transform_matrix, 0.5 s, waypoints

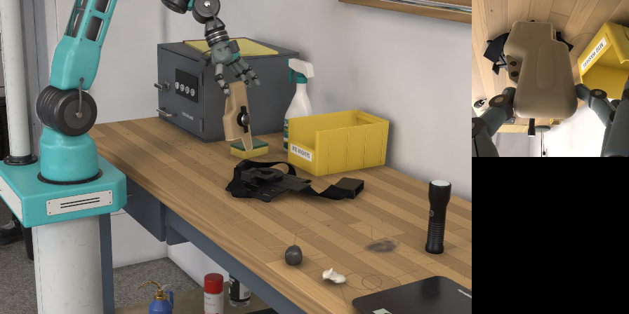R 453 -83 221, 17 -44 -88, 94 35 1, 51, tips 0 -37 122, 19 74 118, 0 28 123, -19 65 122. Camera -537 -1848 667, 47 83 -30, 87 -49 1
matrix: -0.302 0.938 0.171 0.453 0.830 0.347 -0.436 -0.083 -0.469 0.010 -0.883 0.221; gripper: 0.051; thumb: 0.000 -0.037 0.122; index: 0.019 0.074 0.118; middle: 0.000 0.028 0.123; ring: -0.019 0.065 0.122

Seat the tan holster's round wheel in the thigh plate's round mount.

matrix: -0.154 0.940 0.304 0.481 0.468 0.340 -0.815 -0.176 -0.870 0.017 -0.493 0.229; gripper: 0.036; thumb: 0.000 -0.028 0.121; index: 0.019 0.075 0.118; middle: 0.000 0.015 0.121
